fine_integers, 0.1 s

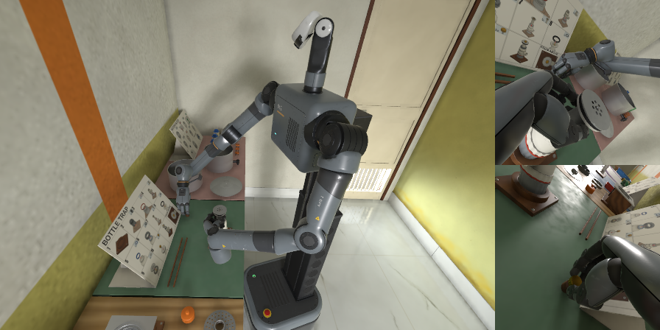R 513 -281 40, 0 0 -100, 26 97 0, 13, tips 17 32 123, 25 63 124, 6 61 124, -13 40 59. L 371 -75 164, -63 -76 -16, -78 60 20, 12, tips 15 -26 123, 25 -64 124, 6 -44 69, -13 -40 61. Base. Camera 501 663 930, -28 -79 -54, -95 30 4
51347,-28085,3966,-4099,-31145,26,1323,1666,3231,12275,2494,6269,12426,560,6140,12368,-1328,4047,5937,37060,-7458,16431,9078,-15099,4969,1159,1540,-2591,12303,2508,-6417,12424,560,-4383,6940,-1321,-4016,6130,0,0,0

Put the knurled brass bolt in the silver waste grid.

51123,-27917,5895,-3419,-31222,27,56,1894,4938,11688,2395,5194,12103,560,5453,12085,-1324,4094,5828,37097,-7417,16366,9075,-15114,4985,0,2005,-5559,11288,2311,-3653,11220,560,-4384,6684,-1321,-4068,5860,2,-24,3
